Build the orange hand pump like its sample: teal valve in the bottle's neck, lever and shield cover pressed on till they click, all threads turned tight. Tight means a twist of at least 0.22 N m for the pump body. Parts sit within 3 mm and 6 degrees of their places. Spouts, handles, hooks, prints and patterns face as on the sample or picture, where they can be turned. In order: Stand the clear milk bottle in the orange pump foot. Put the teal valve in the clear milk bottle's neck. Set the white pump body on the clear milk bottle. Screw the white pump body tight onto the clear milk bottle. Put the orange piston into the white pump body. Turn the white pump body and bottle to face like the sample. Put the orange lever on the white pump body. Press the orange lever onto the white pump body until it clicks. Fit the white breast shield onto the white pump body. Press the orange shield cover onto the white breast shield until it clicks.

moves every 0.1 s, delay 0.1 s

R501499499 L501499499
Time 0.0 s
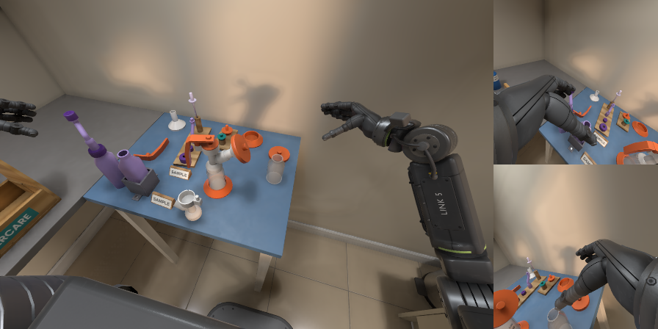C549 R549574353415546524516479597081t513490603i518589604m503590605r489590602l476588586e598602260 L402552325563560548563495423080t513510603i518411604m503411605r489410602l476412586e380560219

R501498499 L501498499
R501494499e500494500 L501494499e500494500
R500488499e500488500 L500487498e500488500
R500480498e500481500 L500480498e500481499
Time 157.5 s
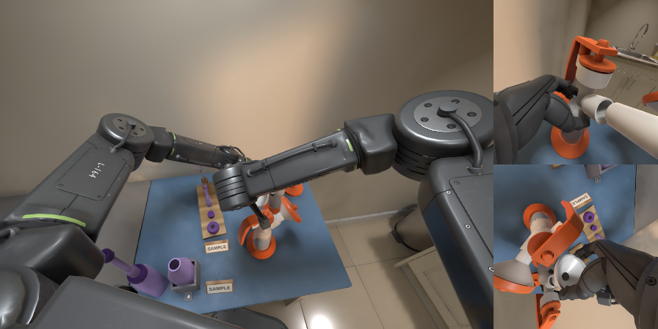C549 R506614325562553557433574503064t512504605i520580606m505581605r491536547l482535543e561543301 L525638346552561440424500435038t514486605i523437605m506435605r492466548l482466544e437567325

R504502500500499501500 L501504498
R506505500501498501500e504496499 L501505498
R507506501501498501500e502493499
R506504502e499491499
R505503503499498499500e499493499
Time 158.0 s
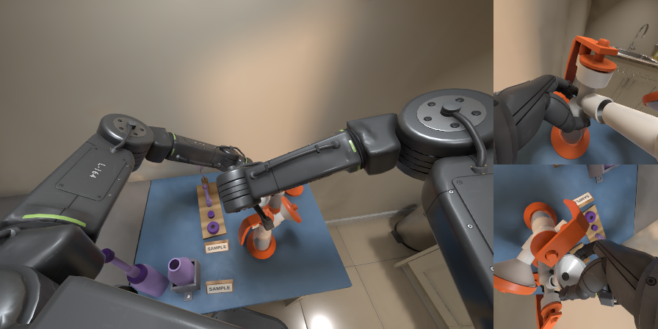C549 R508616325561554559432574503064t512504605i520580606m505581605r491536547l482535543e562542301 L525638346552561440424501435038t514487605i523437605m506435605r492466548l482466544e437567325

R504502503497497497500
R504502503494495495500
R504501503493494493500
R504501502492493492500e498506501
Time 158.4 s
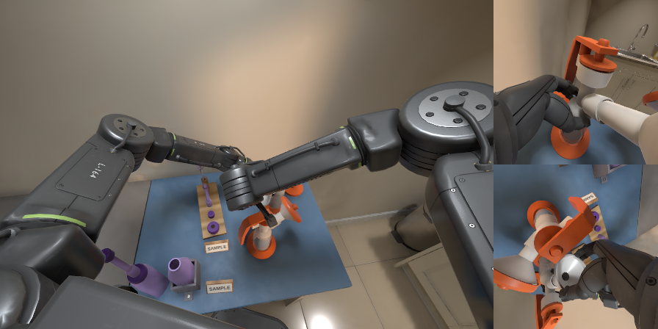C549 R509617326560553559434575500064t512504605i520580606m505581605r491536547l482535543e562540301 L526638346552561440424501435038t514487605i523437605m506435605r492466548l482466544e437567325

R504502503492493492500 L501505498500500501500t505454478i494526491m498524491r500499499l500499499
R504502502494495495500
hold
hold
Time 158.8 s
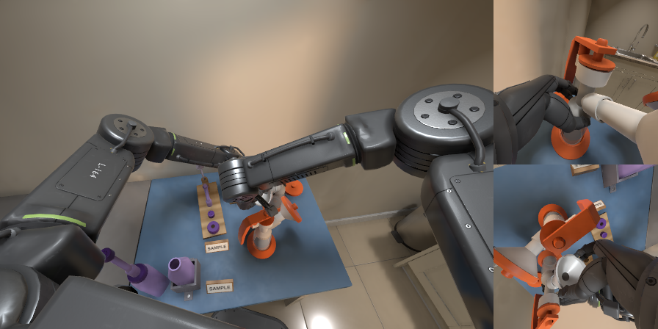C549 R509617327560554559442580486064t514504605i520579606m505581605r491536547l482535543e561541301 L526638346552561441424501435038t515486604i522436605m505435605r492465547l482465543e437567325

hold
hold
R504502503501501501500
R506504505503502503500
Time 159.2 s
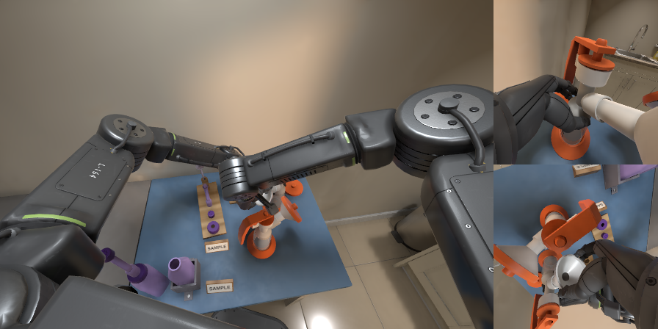C549 R510617327560554559443581485064t514504605i520579606m505581605r491536547l482535543e561541301 L526638346552561441424501435038t515486604i522436605m504435605r492465547l482465543e437567325

R507505506504503504500
R508505507504504504500 Lt503455479i495528491m500525491r500499500
R509506508504504504500
R510506508504504504500
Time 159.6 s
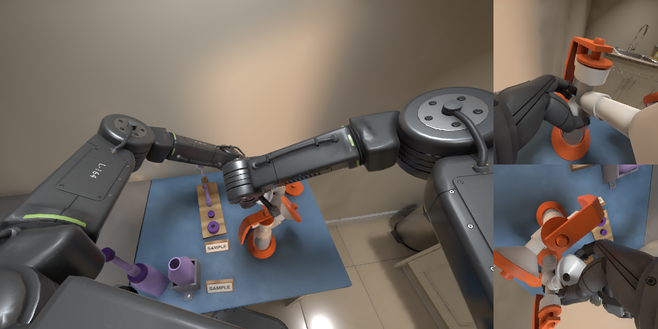C549 R511618329560554559439579491064t514504605i520579606m506581605r491536547l482535543e563541301 L526638347552562441424501435038t515484604i521434605m504434605r492464547l482465543e437567325

R510506508505505505500 L500506496i496527492
R510506508505505505500
R510505508505505504500
R509504506505504504500t502540487i497475499m499468494
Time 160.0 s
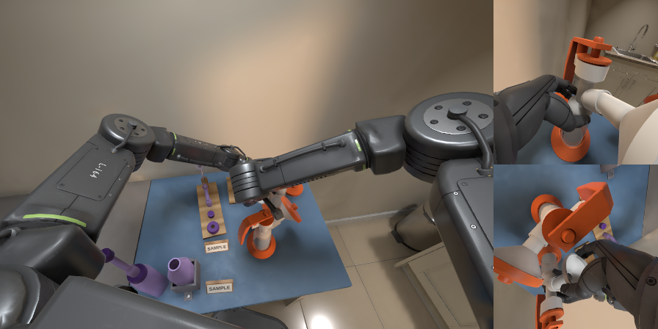C549 R512620330560554559435576497058t514510604i520579606m506582606r491536547l482535543e565543300 L526638347552561441424501435037t517483604i522433606m504433606r492464547l482465543e437567325

Rt502535490i497474499
R505502504
hold
Rt502531489i498475498m501465492
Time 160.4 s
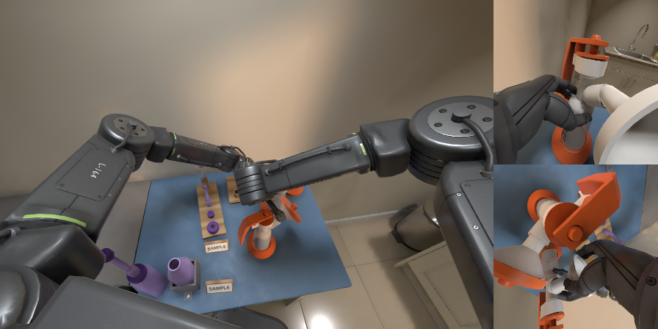C549 R514621331559555559432573501046t514520603i519576606m504581606r491536547l482535543e567544300 L526638346552561441424501435037t520482604i522431606m504433605r492464547l482465543e437567325

Rt502521488i500480492m499482494 Lt499458479
Rt500508498i501487495m500491499r500501499
Rt501509496i500485494m500493499
R501500500t502514492i498481492m500492498
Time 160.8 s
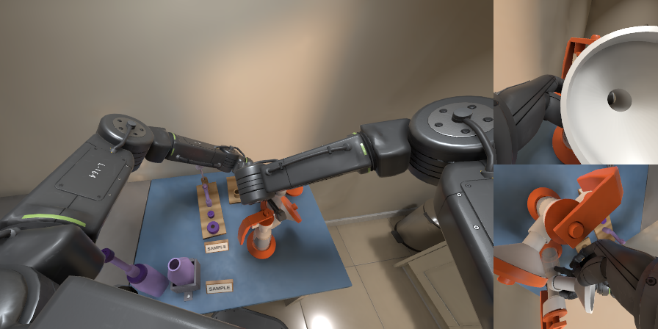C549 R514621332560554559432573502000t516550594i519553604m504543599r491536547l482535543e568544300 L526638346552561441424501435037t521483604i522432605m504434605r492464547l482465543e437567325

Rt502516489i497479491m499491497
Rt502516488i497478491m499492497
Rt502516488i499476490m499493497
Rt500515490i497478491m499495498l500500499
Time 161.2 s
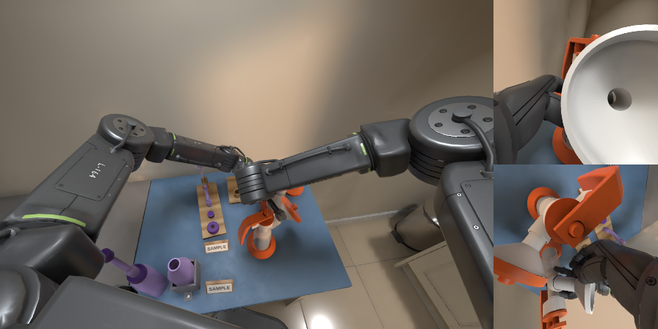C549 R514621332560554559432573502000t518552595i520554605m505539598r492537546l482535543e568544300 L526638346552561441424501435037t521483604i522432605m504434605r492464547l482465543e437567325

Rt500509495i494483494m499498500r500501498
Rt500502499i498486496m500503502l500501498
Rt501494503i500493498m501506503
Rt500488506i501497500m501509505r499501498l500501499
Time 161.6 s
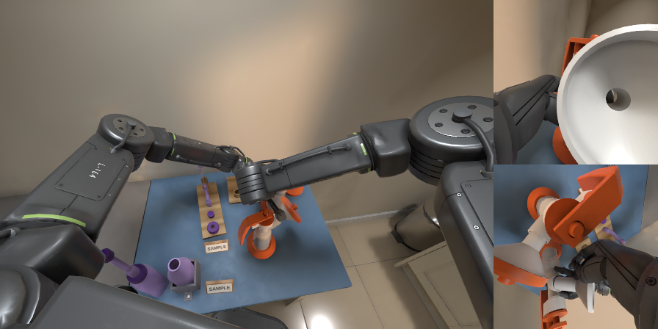C549 R514621332560554559432573502000t513553595i519551605m504537598r492537545l481535541e568544300 L526638346552561441424501435037t521483604i522432605m504434605r492464547l482465543e437567325

Rt499484507i500499501m500511506r499500500l500500501
Rr500499503l501499503
Rm500507503r500499504l501498504
Rt498495502r500499504
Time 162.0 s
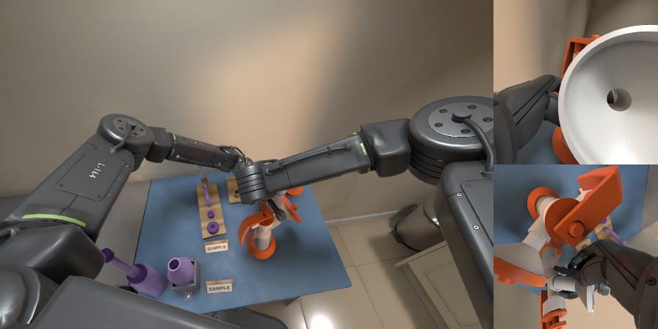C549 R514621332560554559432573502000t514542600i520550606m504545603r491536545l481536541e568544300 L526638346552561441424501435037t521483604i522432605m504434605r492464547l482465543e437567325

Ri500499499r500499503l500499502
Rt501513495i499493497m500494497r500499502l500499502
Rt504528484i497485493m500486493 L500505499
Rt507536474i496480489m499481489r500500499l501500500 L499505501
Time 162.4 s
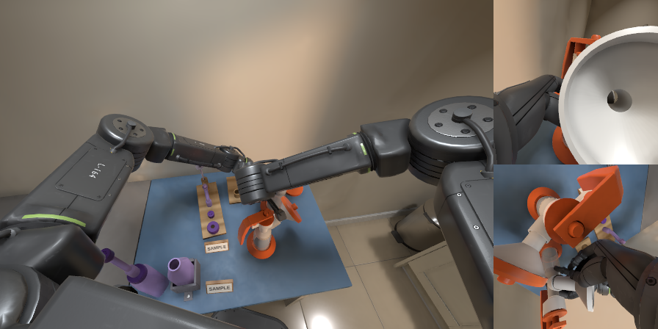C549 R514621332560554559432573502000t513538602i520548605m504547604r492535550l482534545e568544300 L526638346552561441424501435037t521483604i522432605m504434605r492464547l482465543e437567325

Rt505526481i497485492m499487492r500501498l501501498 L497504503
Rt503515489i498490495m500494496 L497504505
Rt502507495i500493498m500503502r500501498 L496503506
Rt501499499i502497500m500508506r500501498l500500498 L497503506
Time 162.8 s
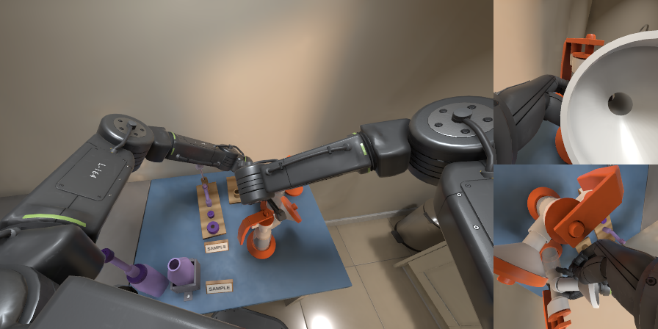C549 R514621332560554559432573502000t512547599i518547604m504535597r492535548l482534544e568544300 L525638347552561441424501435036t521483604i522432605m504435605r492464547l482465543e437567325

Rt499490503i501502502m500511507 L497503505
Rt498489504i500503502l500501499 L498503502
Rt497491503r500500501l500500501 Lt495458479
Rm500506503r500499502l500500502
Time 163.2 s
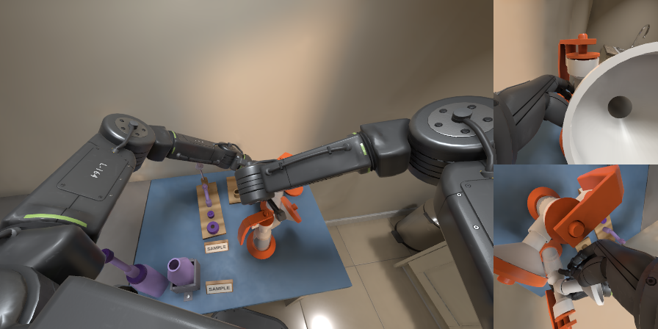C549 R514621332560554559432573502000t514542600i521550606m504543602r492536547l482535542e568544300 L524638350552561440424501435036t522483604i521432605m504435605r492464547l482465543e438567325

Ri500499499r500499503l500499503
Rt499491502i500497500m500501501r500498508l501498507
Rt500495502i500493499m500498501
Rm501497501
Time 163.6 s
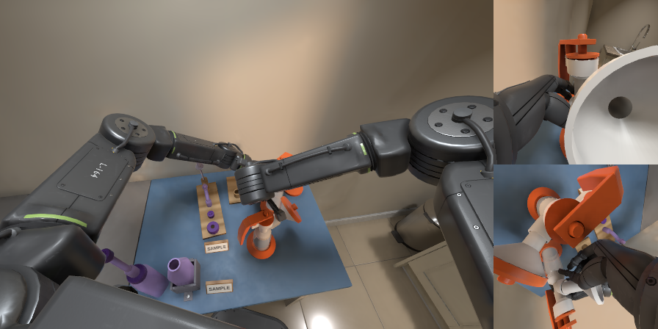C549 R514621332560554559432573502001t511534602i521548607m504547605r492534552l482533547e568544300 L524638350552561440424500435036t522483604i521432605m503435605r492464547l482465543e438567325

R502500500t501499501m501496500
Rt501501501m500496500
Ri499499500m500497500
Rt501502501i499499500
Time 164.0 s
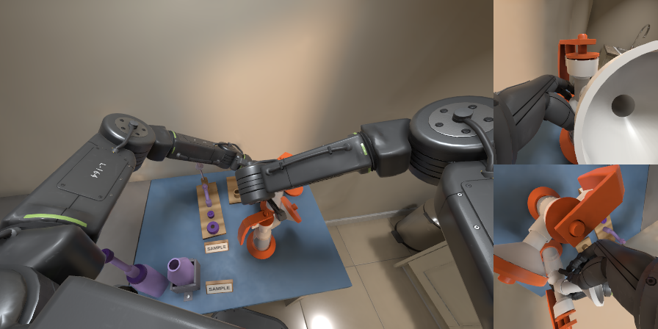C549 R514621332560554559432573502000t512532604i521543606m505544606r492534555l482533550e568544300 L524638350552561440424500435036t522483604i521432605m503435605r492464547l482465543e438567325

Rt501503501
Rt500504500 Lt494458479
Rt501513495i498493497m500493496r500500499l500500499
Rt503522489i497488495m499488493r500500498l500500498
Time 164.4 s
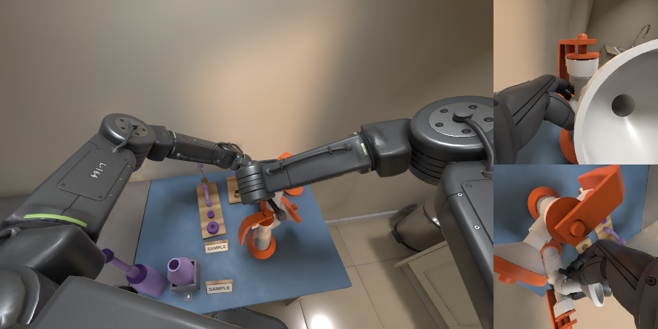C549 R514621332560554559432573502000t512534605i520542606m505543606r492534555l482533550e568544300 L524638350552561440424500435036t522483604i521432605m503435605r492464547l482465543e438567325

Rt504527485i496486493m498486491
Rt503524487i495488494m498488492r500500498l501500498 L500502498
R501500500t501510496i496496498m499494497r500500498l501500498 L500500498
Rt501503498i499499500m499498499r500500498
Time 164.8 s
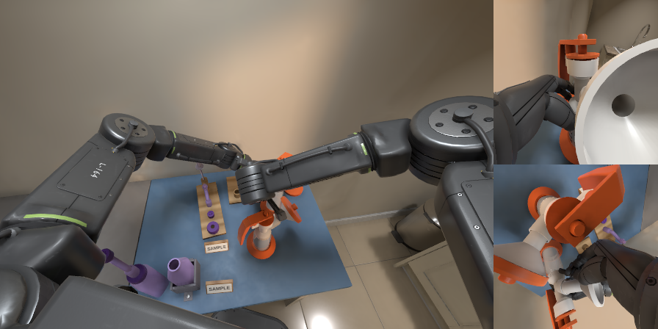C549 R514621332560554559432573502000t513540602i520538604m505540604r492534553l483533548e568544300 L524638349552561440424500435036t522483604i521432605m503435605r492464547l482465543e438567325

Rt500497500i500502501m500500501r500500498l500500498 L500500498t493458479
Rr500500498l500500498
R501500499r500500498
Rr500501499l500501499
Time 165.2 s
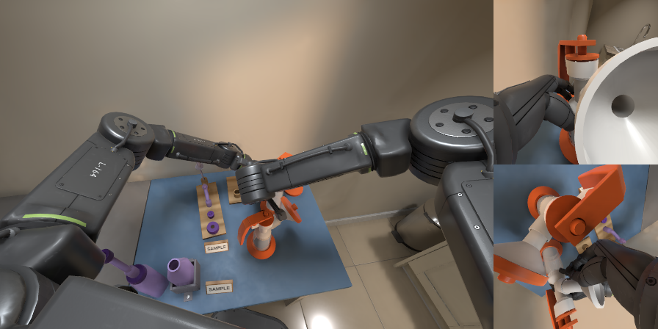C549 R515621332560554559432573502000t512538603i521541605m505541605r492534551l483533546e568544299 L524638349552561440424500435036t520483604i520433605m503435605r492464547l482465543e437566325

Rm499500500l500501500
L500501500501500500500
R501500500r500500501 L499500501502501499500
L499499502504502499500
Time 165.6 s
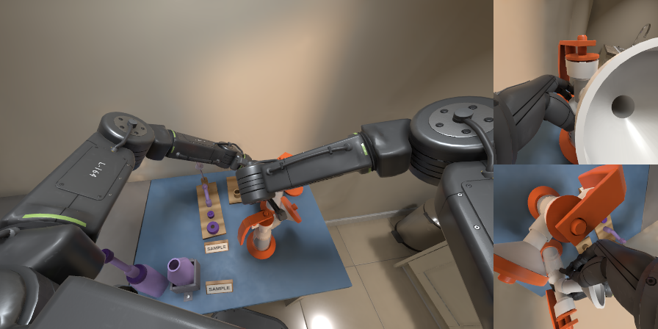C549 R515621332560554559432573502000t512537602i521541605m504541606r492535550l482534545e568544300 L524638349552562440424500435036t520483604i520433605m503435605r492464547l482465543e437566325

L499499502504502499500
L500499502504502499500
R502500499m500499499 L500499502504502498500
L500498502504502498500
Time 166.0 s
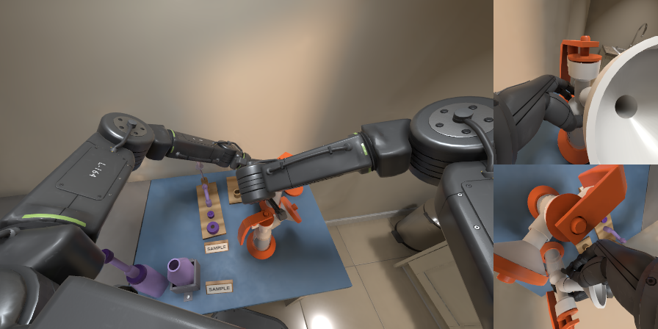C549 R515621332560554559432573502000t512537602i521541605m504541606r492535551l482534546e568544299 L523637350551563442423503436037t518483604i520433605m503435606r492464547l482465543e437567324

L500497502504502498500
L500497502504502499500t500457479i498526493
Ri500498499m500498500 L500497502504502499500
R501499499i500497499 L500496502504502499500
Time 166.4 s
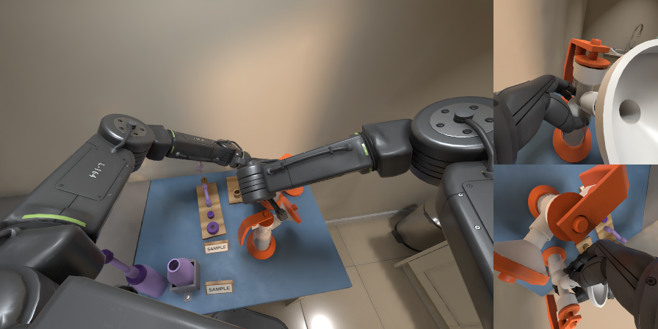C549 R515621332560554559432573502000t512537602i521541605m504541605r492535551l482534546e568544299 L523637352551565444422508438037t512484604i522435606m503434606r492464547l482465543e437567324

L500496501504502498500t506456479i496524493m501526489
L500497501t507456478
R501500499 Lt508455478
hold
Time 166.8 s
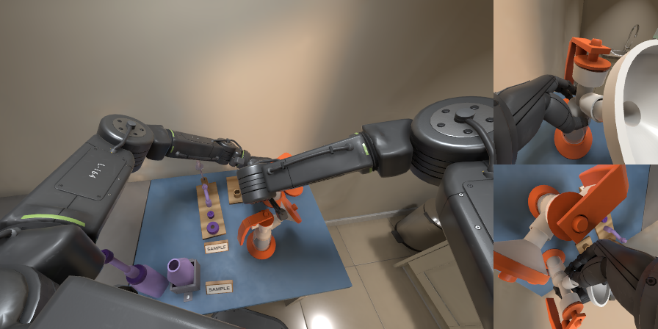C549 R515621332560554559432573502000t512537603i521540605m504540606r492535551l482534546e568544299 L523636352551566445421511440037t511484604i523435606m505434606r492464547l482465543e437567324

R502500499 Lt508456478i495524493
hold
Lt509455477
hold
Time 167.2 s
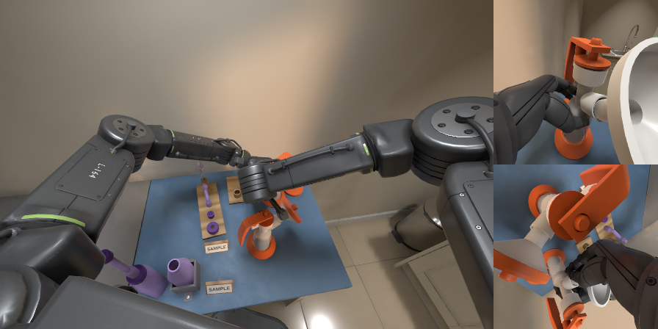C549 R515621332560554559432573502000t512537603i521540605m504540605r492535551l482534546e569544299 L523636353551566445421512440037t514485604i523435606m506434606r492464547l482465543e437568324

hold
R501500499
hold
R501501500m501499499 Lt507454477i495525493m499524490
R501502500 L499499500
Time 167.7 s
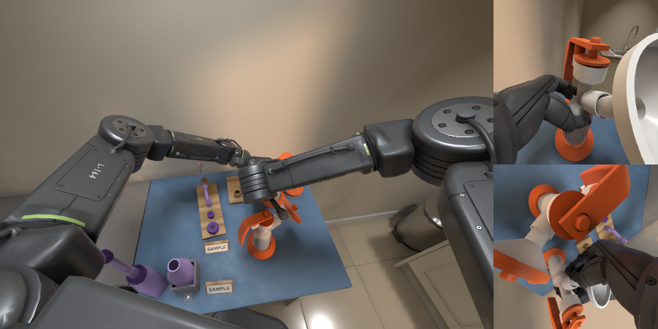C549 R516621332560554559432573502000t512537603i521540605m504540605r492535551l482534546e569544299 L523636353551566445421512440037t517485604i523435606m506435605r492464547l482465543e437568324

R501504500 L499499501499500501500
R501505500t500500499i500501500m500500499 L498500502499500502500
R501506500 L499500501498500502500
R500505500 L499500502t499455478m500520492
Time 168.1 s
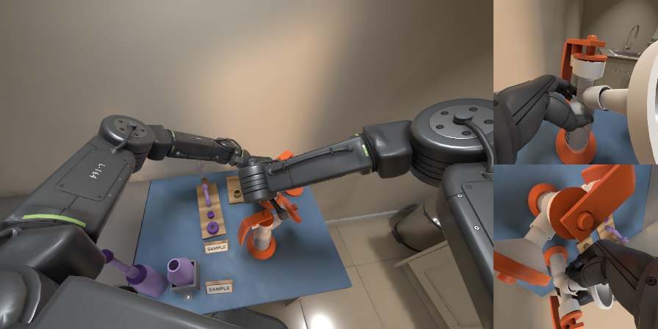C549 R516622333560554559432573502000t513536603i521540605m505540605r492535551l482534546e569545299 L523637353550566445420511440036t524485604i521435606m505437605r492464547l482465543e437568324

R500504500i500502501 L499500502499500501500t496462485i497522494m500516494
R499504501 L498500502499500501500t494466488i497519495m500513495
R500504501 L498500501499500501500t493466488
R500504501 L498500502499500501500t493465487i498520495
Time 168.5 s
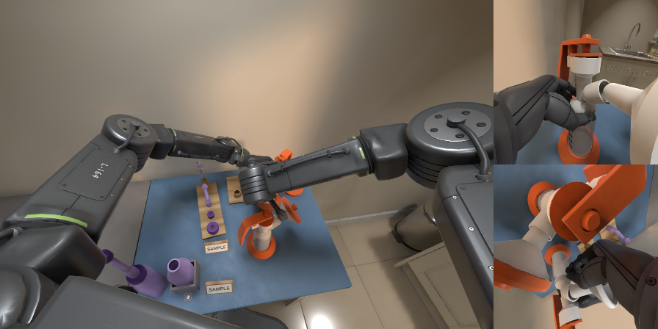C549 R516624333560554559432573502000t512536602i521540605m504541605r492535551l482534546e568546299 L522637354549566444420509440035t527485604i520434606m503438605r492464547l482465543e439568324

R500504500 L499500502499500502500t494461484i498523494m501516494
R500505500 L499500502t496457480i498525493m501519493
R501504500i500499500 L499500501499500501500t497455478i498526492m502520492
R501503500 Lt497455478
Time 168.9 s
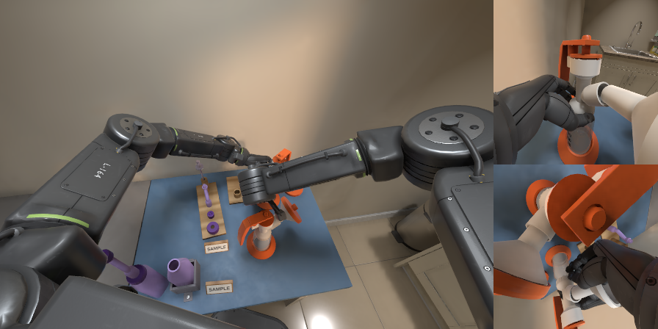C549 R515626334560554559432573502000t513536602i521541605m504541605r492535551l482534546e568548300 L521637355548566443420507440036t524484604i520434605m503438605r492464547l482465543e440567324

Lt496455478
Li497526493m501521492
L501499499
Ri499499500
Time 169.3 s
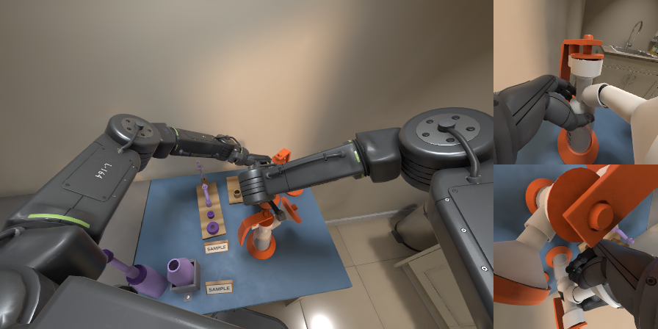C549 R515627334560554559432573502000t513536602i521541605m504541605r492535551l482534546e567548300 L521638356548566442420506440036t523485604i521434605m504437605r492464547l482465543e440568324

hold
hold
R501499499 L500501499
L500502498t496455478
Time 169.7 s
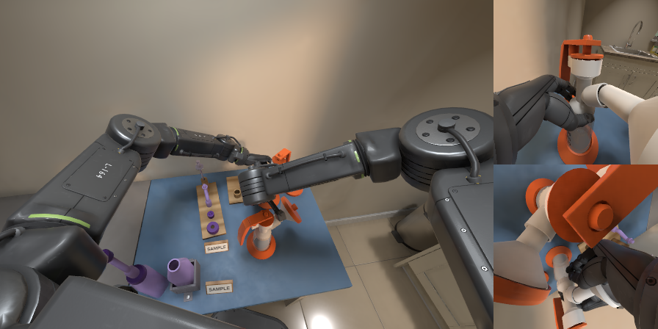C549 R515627334560554559432573502000t513536602i521541605m504541605r492535551l482534546e567548300 L521638356548566442420506440036t523485604i520434606m504437605r492464547l482465543e440568325

L500504498
R500499498 L500505498
R499499498 L499505497
R498499497 L499504497
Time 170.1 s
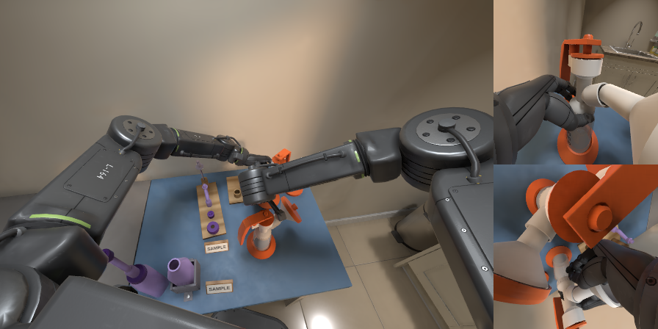C549 R515627335560554559432573502000t513536602i520541605m504541605r492535551l482534546e568548300 L521638356548566442420506440036t523485604i521434606m504437605r492464547l482465543e441568325

R498499497i500497499m500498500 L498504496t494455478i497526493
R498498496 L498504496
R497498496 L498503496
R497498496 L498503495
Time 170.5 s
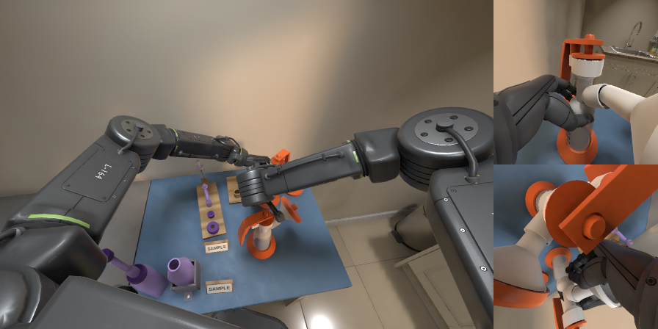C549 R515626334560554559432573502000t513536602i521540605m504540605r492535551l482534546e567548300 L521638356549566442420506440036t522485604i522434606m504437605r492464547l482465543e440568325

R498498496i499498499
R498498497 L498503496
R499499498
hold
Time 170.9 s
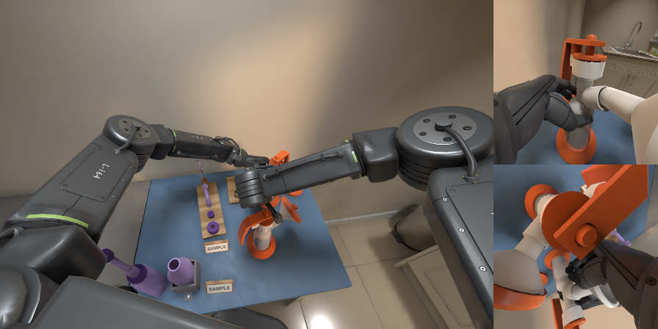C549 R514626333560554559432573502000t513536602i521539605m504540605r492535551l482534546e566548300 L520638355549566442420506440037t520485604i522434606m504436605r492464547l482465543e439568325

Ri499501500m500500499
Ri499498499m500499499
Ri499500500m500500499
hold
R501499498 L500505497
R501500497t499501500 L499506497
R500500496 L498507496
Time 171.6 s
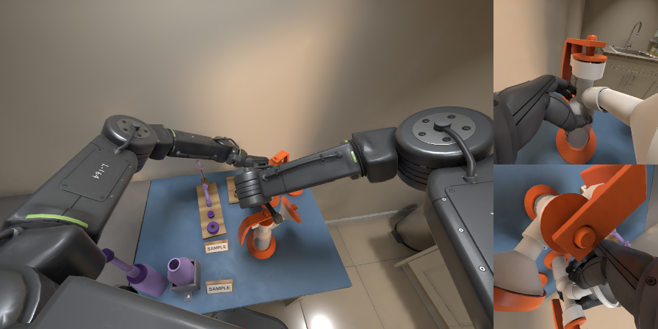C549 R513626333560554559432573502000t513536602i521541605m504540604r492535551l482534546e566548300 L520638355549566442420507440037t519485604i522434606m504436605r492464547l482465543e438568325

R500500496i499496498m500498500 L497508496
R499499496i499496499 L497508496t498456478i496525493
R499499496i499496499 L498508495
R499499496 L498508495t500456479i494527492m500524491
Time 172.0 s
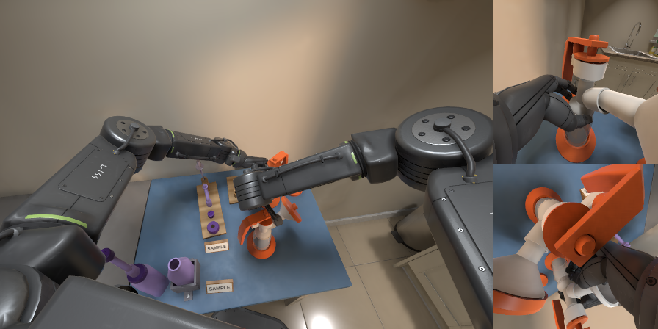C549 R513626332560554559432573502000t512536602i521540605m504540605r492535551l482534546e566548301 L519639355549566443420507440037t519485604i523434605m505436605r492464547l482465543e438568325

R500499496 L498507495
R500499496 L498507495
R500500496 L498507495
hold
